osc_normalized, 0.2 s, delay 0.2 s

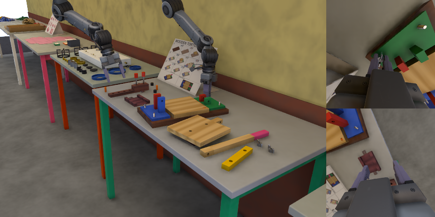R 272 16 976, 19 22 -96, 3 -97 -22, 70. L 374 484 876, 0 0 -100, 71 -71 0, 17. Base. Camera 1747 -153 1407, -89 25 -38, 27 96 0

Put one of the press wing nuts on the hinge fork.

[0.000, 0.000, 0.000, 0.000, 0.000, 0.000, -0.49, 0.000, 0.000, -0.002, 0.001, 0.001, 0.006, 0.03, 0.000, 0.000, 0.000]
